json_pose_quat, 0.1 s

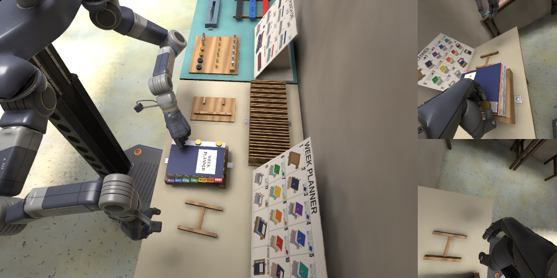R 443 -364 187, 20 54 -82, -28 -77 -57, 29, tips 14 25 124, 23 68 126, 7 69 125, -10 40 66, -22 39 59. L 386 -38 88, 0 0 -100, -67 74 0, 9, tips 18 -30 106, 18 -64 107, 7 -44 69, -9 -40 61, -21 -40 56. Base. Camera 694 -528 956, -19 52 -84, 96 28 -5
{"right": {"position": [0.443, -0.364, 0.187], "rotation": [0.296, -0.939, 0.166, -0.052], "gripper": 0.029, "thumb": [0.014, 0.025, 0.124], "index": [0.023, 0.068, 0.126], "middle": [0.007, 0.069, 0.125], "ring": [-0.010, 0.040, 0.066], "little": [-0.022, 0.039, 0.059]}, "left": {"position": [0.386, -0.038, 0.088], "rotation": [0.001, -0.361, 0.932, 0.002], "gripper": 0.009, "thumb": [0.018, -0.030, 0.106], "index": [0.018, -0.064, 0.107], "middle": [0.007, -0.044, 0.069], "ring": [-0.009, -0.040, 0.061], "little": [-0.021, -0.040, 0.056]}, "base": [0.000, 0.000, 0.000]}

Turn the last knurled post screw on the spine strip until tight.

{"right": {"position": [0.444, -0.365, 0.186], "thumb": [0.015, 0.025, 0.124], "little": [-0.021, 0.039, 0.059]}, "left": {"position": [0.387, -0.038, 0.085], "rotation": [-0.003, -0.151, 0.989, 0.004], "gripper": 0.000, "thumb": [0.018, -0.040, 0.101], "index": [0.020, -0.053, 0.101], "middle": [0.007, -0.044, 0.066], "ring": [-0.009, -0.040, 0.058], "little": [-0.021, -0.040, 0.054]}}
